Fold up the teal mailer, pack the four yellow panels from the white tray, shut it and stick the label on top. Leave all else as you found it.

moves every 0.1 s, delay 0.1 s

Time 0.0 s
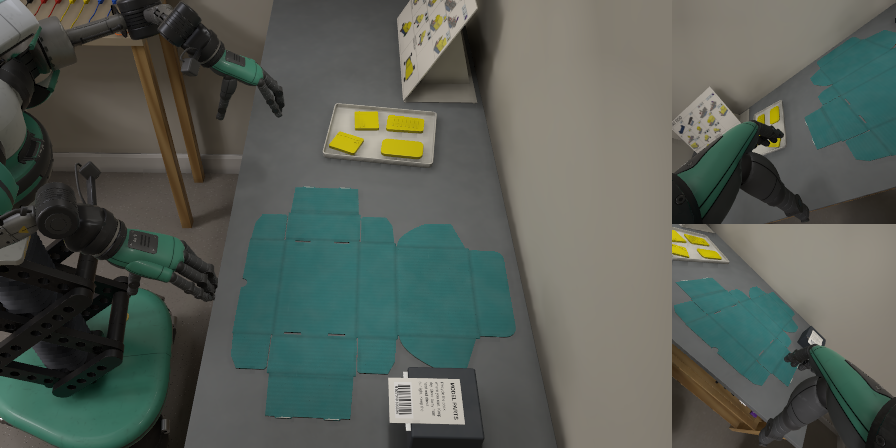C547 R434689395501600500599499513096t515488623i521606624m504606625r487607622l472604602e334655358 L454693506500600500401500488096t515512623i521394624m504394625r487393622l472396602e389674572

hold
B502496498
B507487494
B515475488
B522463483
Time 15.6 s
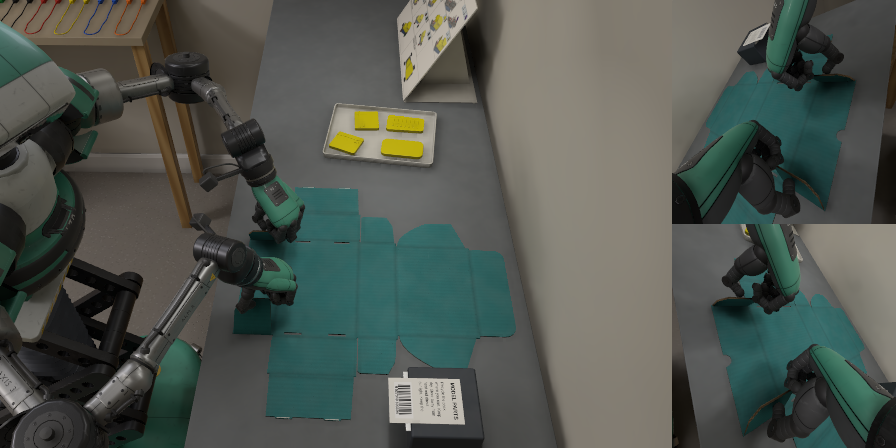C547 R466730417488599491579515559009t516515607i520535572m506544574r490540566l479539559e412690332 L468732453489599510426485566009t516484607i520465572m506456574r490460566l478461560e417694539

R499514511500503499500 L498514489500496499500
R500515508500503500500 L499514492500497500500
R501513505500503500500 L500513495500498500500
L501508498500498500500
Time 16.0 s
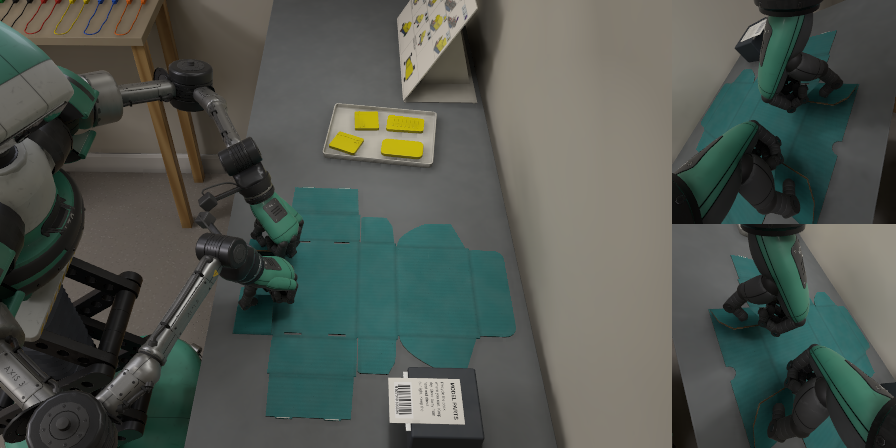C547 R466736421488599492582514555009t516515607i520535572m506544574r490540566l479539559e415692335 L467738448489599509423486562009t516484607i520465572m506456574r490460566l478461560e418697535

R500489498 L500488503
R502469494501499499500 L503468507499501499500
R515459488503496496500 L516457511497504496500
R529461483505494493500 L532460514494507494500
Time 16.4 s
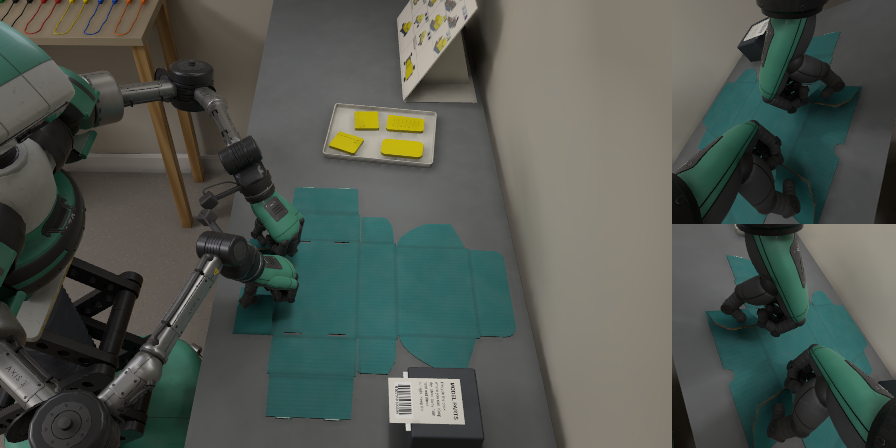C547 R467732421489599493583514554009t516515607i520535572m506544574r490540566l479539559e415691335 L468734449489599508422486561009t516484607i520465572m506456574r490460566l478461560e419696536

R543471479507492491500 L547470517491509492500
R551483477508489490500e496499495 L555482519490510490500e498498504
R553496472507487490500 L558494524490509490500
R551505467505486491500 L556504529490508490500
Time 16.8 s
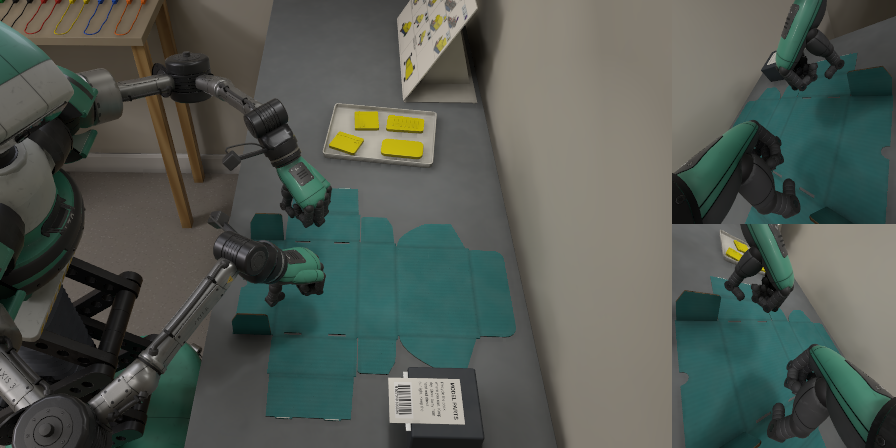C547 R483720414500600501576500564009t516515607i520535572m506544574r490540566l479539559e413688332 L485721455501600498429501570009t516484607i520465572m506456574r490460566l478461560e418693538

R547515464504484492500 L553513533490507491500
R544521462503483493500 L551518535491506492500
R543525462502483494500 L551521536491506493500
R540526463501484494500 L548523534492506493500
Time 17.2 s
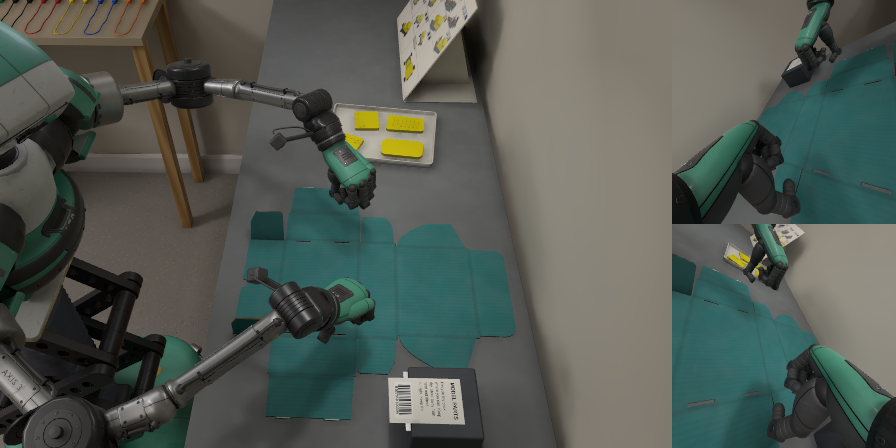C547 R503724400509599508560488579009t516515607i520535572m506544574r490540566l479539559e414693335 L508725468512598484438519576009t516484607i520465572m506456574r490460566l478461560e418697536

R528527474501488495500 L534526524494504494500
R514526486500494497500 L518525513497502496500
R504516494 L506516504
R500505498500499499500
